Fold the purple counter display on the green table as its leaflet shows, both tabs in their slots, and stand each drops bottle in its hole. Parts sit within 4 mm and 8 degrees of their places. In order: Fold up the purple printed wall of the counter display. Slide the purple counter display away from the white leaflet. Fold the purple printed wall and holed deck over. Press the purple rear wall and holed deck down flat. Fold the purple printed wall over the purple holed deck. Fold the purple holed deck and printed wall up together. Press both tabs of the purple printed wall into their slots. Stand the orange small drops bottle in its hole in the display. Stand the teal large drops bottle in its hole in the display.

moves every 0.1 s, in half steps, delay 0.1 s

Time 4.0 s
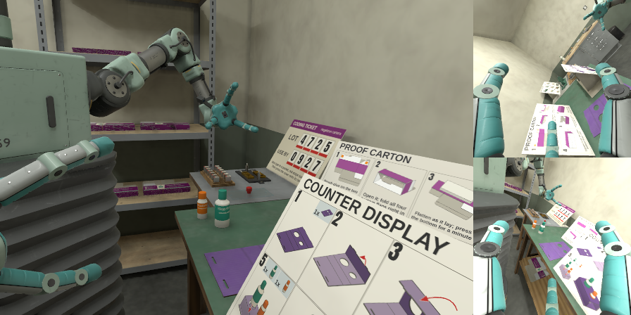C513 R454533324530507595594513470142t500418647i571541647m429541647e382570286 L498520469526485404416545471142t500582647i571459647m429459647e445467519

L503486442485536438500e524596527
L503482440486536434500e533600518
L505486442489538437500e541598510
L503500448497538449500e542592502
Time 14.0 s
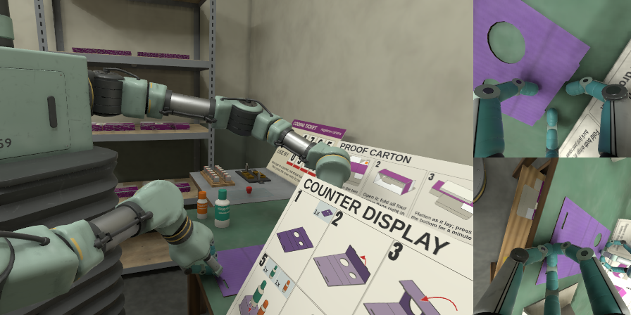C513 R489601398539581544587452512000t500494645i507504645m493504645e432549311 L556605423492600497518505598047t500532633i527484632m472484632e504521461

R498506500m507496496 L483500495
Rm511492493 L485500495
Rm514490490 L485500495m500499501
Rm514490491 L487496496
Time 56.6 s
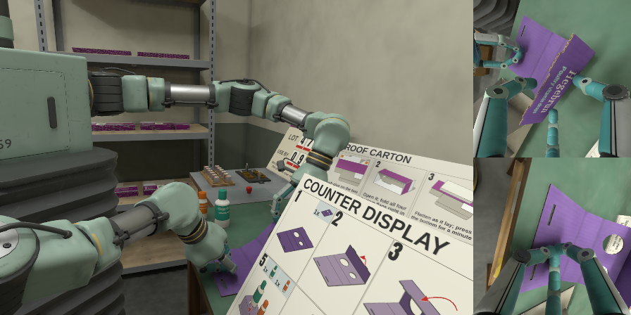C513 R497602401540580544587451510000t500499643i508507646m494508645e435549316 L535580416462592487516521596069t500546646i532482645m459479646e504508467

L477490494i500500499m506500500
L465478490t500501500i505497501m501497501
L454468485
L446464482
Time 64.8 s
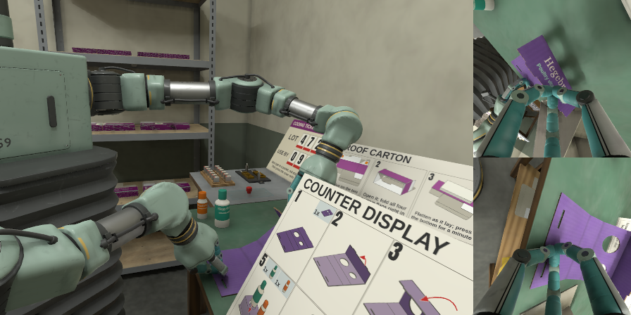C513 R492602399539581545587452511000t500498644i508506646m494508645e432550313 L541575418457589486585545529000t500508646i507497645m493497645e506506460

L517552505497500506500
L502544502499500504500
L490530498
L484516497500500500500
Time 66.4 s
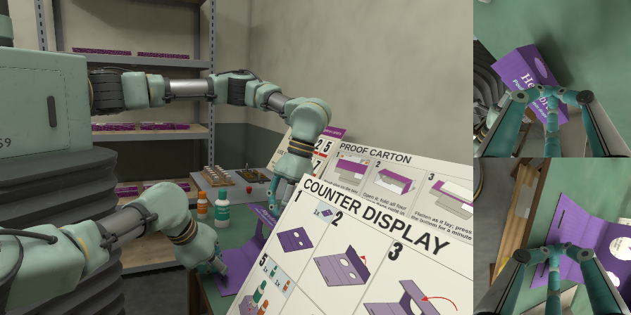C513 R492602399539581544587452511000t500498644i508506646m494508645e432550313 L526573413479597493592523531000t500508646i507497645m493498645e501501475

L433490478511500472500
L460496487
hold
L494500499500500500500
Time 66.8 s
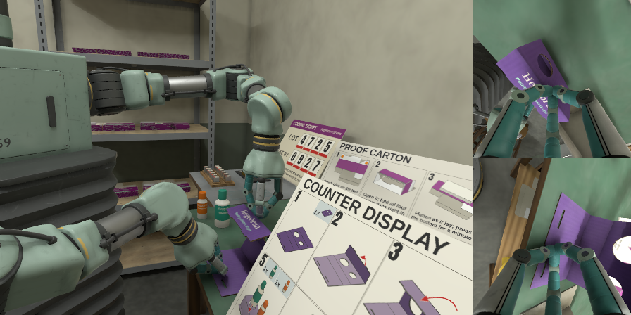C513 R492602399539580545587452511000t500498644i508506646m494508645e432550313 L515571410497600499595503532000t500508646i507497645m493498645e500498477

hold
hold
L494500499500500498500
R498502498 L477502492506500487500
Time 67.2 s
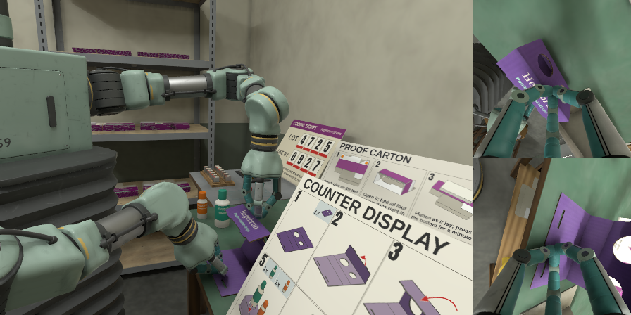C513 R492602399539581545587452511000t500498644i508506646m494508645e432550313 L515571409497600499595503532000t500508646i507497645m493498645e500498477

R496498497 L458502486511500472500
R489488496 L439506479513500464500
R477480492 L429512477513500462500e520484437
R466482488 L427520475513500464500
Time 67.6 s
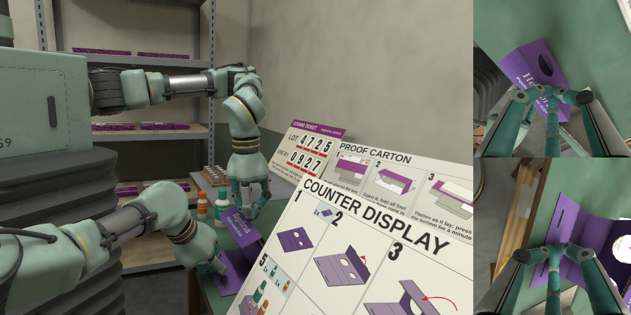C513 R491601399539581544587452511000t500497645i508506646m494507645e432549313 L509572407513599504594486532000t500508646i507497645m493498645e501496474

R456494486 L429528477512500468500
R458502486e480514478 L441534479507500483500
R463504489 L452538485500500502500
L467542492494500521500
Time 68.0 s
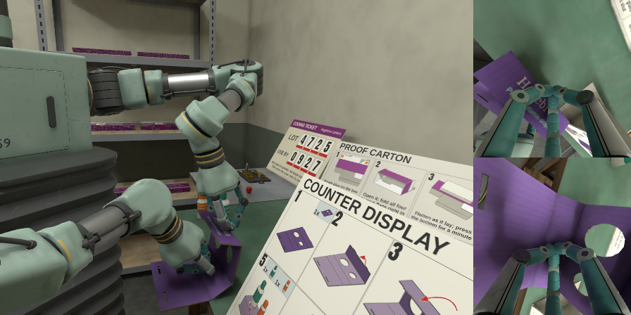C513 R484600396539581544587452511000t500497645i508506646m494507645e430549308 L498577403529595510590469531000t500508646i507498645m493498645e505495459

L480540496488500534500
R502498502 L490534498487500540500
R508498503 L496528499484500544500
R513500504 L500522500484502544500
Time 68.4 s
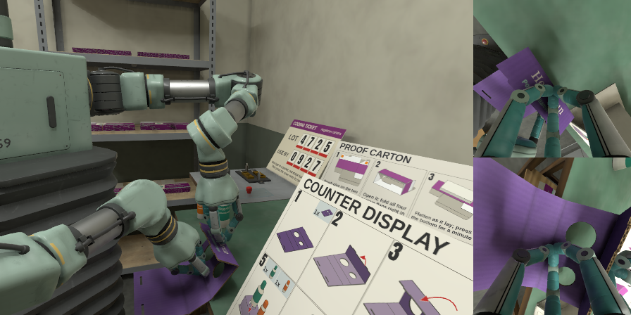C513 R483600396539581544587452511000t500496645i508505646m494506644e429551307 L494584403510599504594489532000t500509646i507498644m493498645e505503464

R514502503 L504514501484500544500i493502496
R517502505 L506508501484500542500i494502497
R519502506 L506504501487500536500
R519500506 L504502501489500524500
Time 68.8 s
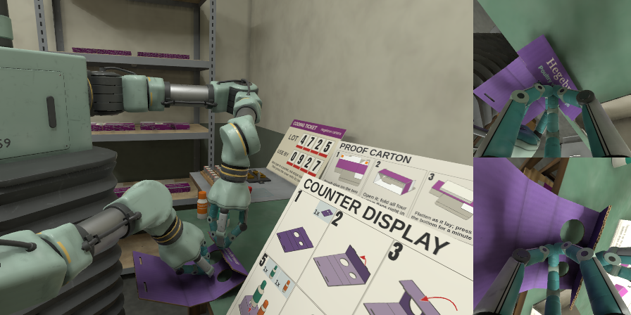C513 R485601397539581544587452511000t500496645i508505646m494506645e430550309 L495587403484598495593517532000t500508646i506497645m493498645e502508472

R513498504
hold
R502498502 L498496500500500500500
hold
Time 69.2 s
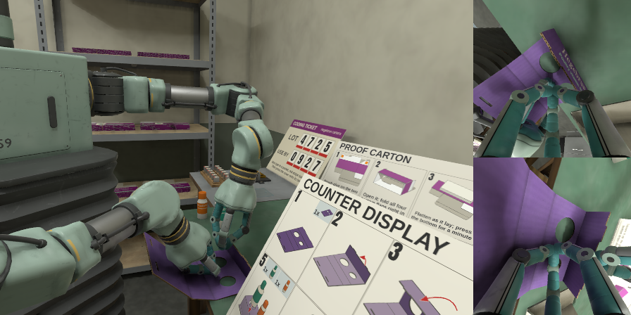C513 R488601398539581544587452511000t500496645i508505646m494507645e431550310 L495587403476597491592526531000t500508646i507497645m493497645e502510475

hold
hold
hold
hold
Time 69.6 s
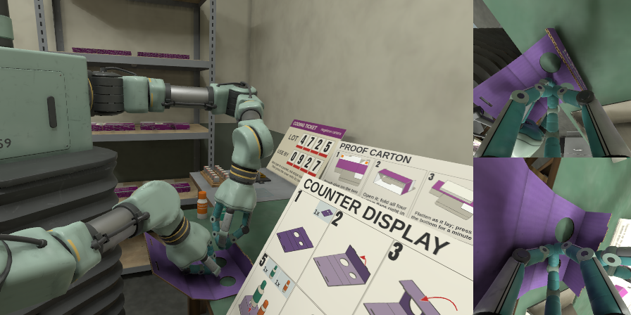C513 R488601398539581544587452511000t500496645i508505646m494507645e431550311 L495587403476597492592526531000t500508646i507497645m493497645e502510475

hold
hold
R496500499 L504488501500500502500
R496504499 L513478504
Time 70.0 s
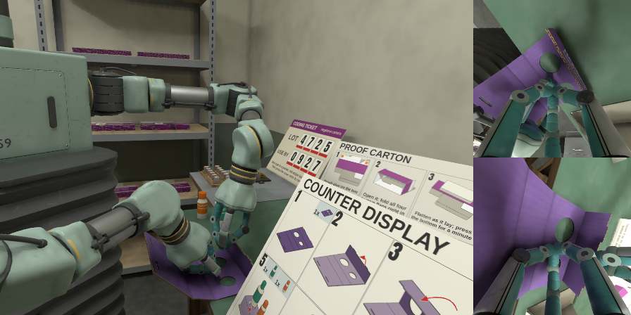C513 R488601398539581544587452511000t500496645i508505646m494507645e431550311 L495587403476597492592526531000t500508646i507497645m493497645e502510475

L533462510499500506500
R500504500 L548450517497500508500
R506504501 L567446524497500508500
R517504505 L580450529497500508500
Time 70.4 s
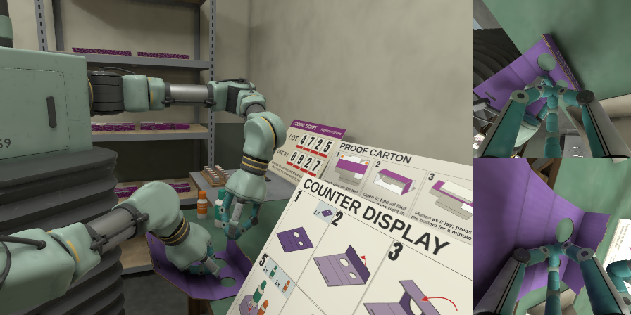C513 R488601398539581544587452511000t500497645i508506646m494507645e431550311 L501581405472596490590529531000t500508646i507497645m493497645e501507476

R534504512500500498500 L588460530
R553502520499500496500 L592466531499500504500
R565502524e532482549 L594470531500500502500
R568502527499502496500e535476553 L595472534500500502500
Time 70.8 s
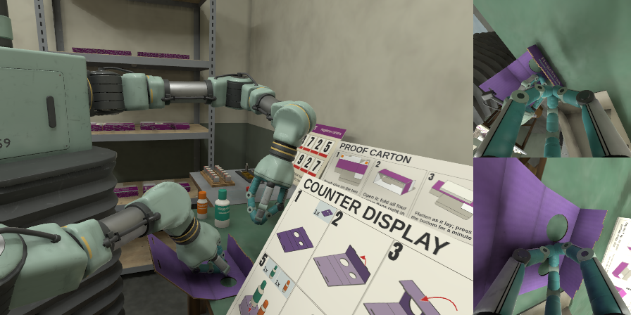C513 R495601400540580544586451511000t500497644i508506646m494507645e433550314 L517574410469594489589533530000t500508646i507497645m493497645e501504477

R570502527 L595478534
R568502527499502496500 L595484534
R571502525499502496500 L590488531
R570502527499502494500 L582490527
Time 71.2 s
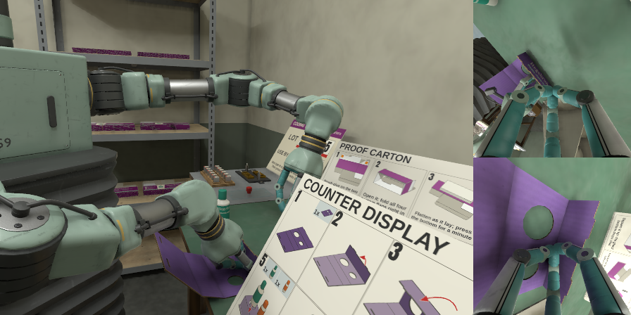C513 R509601406542580543585449511000t500497644i508506646m494507645e440545326 L536570417468594489589534530000t500508646i507497645m493497645e503501470

R569502525 L561492521
R563500524 L540494513
R548500517 L519496508
R532500512498502498500
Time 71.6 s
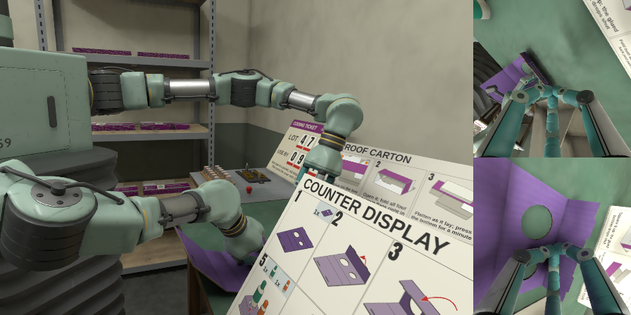C513 R520601410543579543585448510000t500497644i508506646m494507645e443543337 L546570420468594489589534530000t500508646i507497645m493497645e505501463

R515498507
R502492502
R491478496500500498500 L494496497500500500500
R479462494
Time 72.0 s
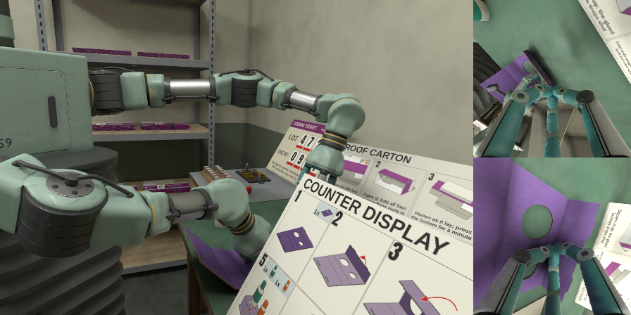C513 R522601411544579542584447510000t500497645i508506646m494507645e444542339 L546570420468594489589534530000t500508646i507497645m493497645e505501463

R466442488 L494496499
R448432482e499474441
R435428476502498502500e496472432
R426432472501498504500e492472431
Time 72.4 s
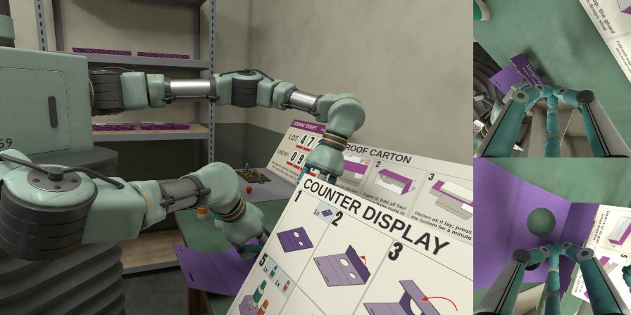C513 R514590408545579543584447510000t500497645i508506646m494507645e444538328 L546570420468594489589534530000t500508646i507497645m493497645e505501463

R420444469501498506500
R412458468501498506500
R410476467501498506500
R412490468501498506500
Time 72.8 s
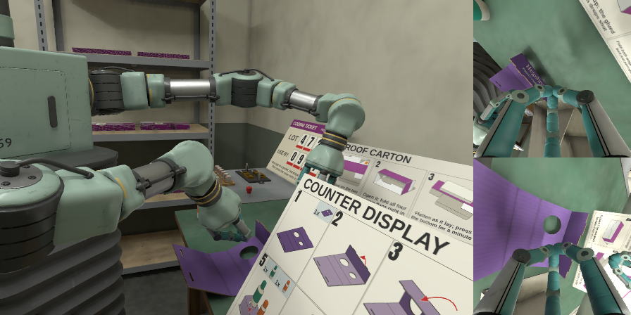C513 R502583403542580544585449510000t500497645i508506646m494507645e442534318 L546570420468594489589534530000t500508646i507497645m493497645e505501463

R432498473501498506500
R451500481
R473500491
hold
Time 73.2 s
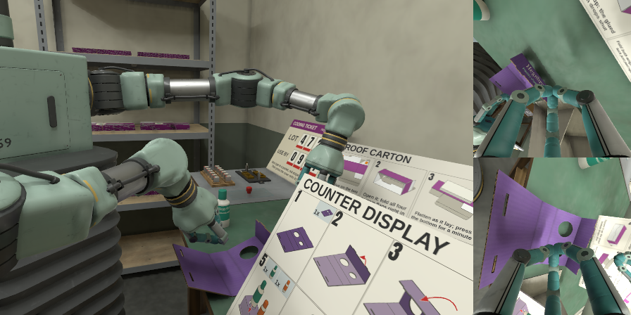C513 R491582399539580544587451511000t500497645i508506646m494507645e438533310 L546570420468594489589534530000t500508646i507497645m493497645e505501463

hold
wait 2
R491506494
R485518491
R479538484
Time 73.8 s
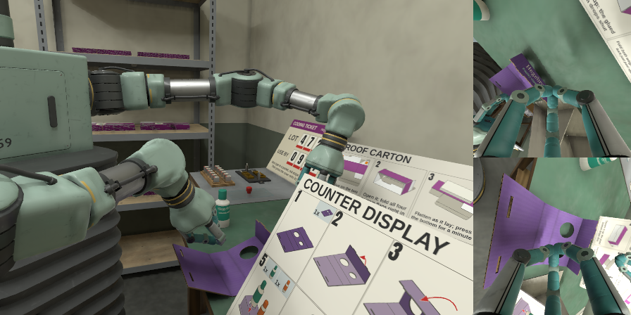C513 R490583398539581544587452511000t500497645i508506646m494507645e437534308 L546570420468594489589534530000t500508646i507497645m493497645e505501463

R475552483e476546487
R477562484
R483562491
R491554496
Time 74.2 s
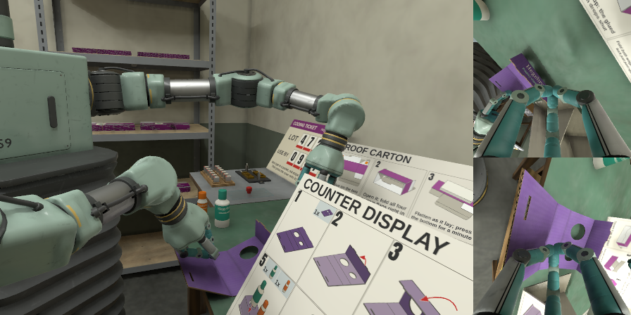C513 R487591396539581544587452511000t500497645i508506646m494507645e434540306 L546570420468594489589534530000t500508646i507497645m493497645e505502463

R494546499
R496530499
R498518498
R498510498
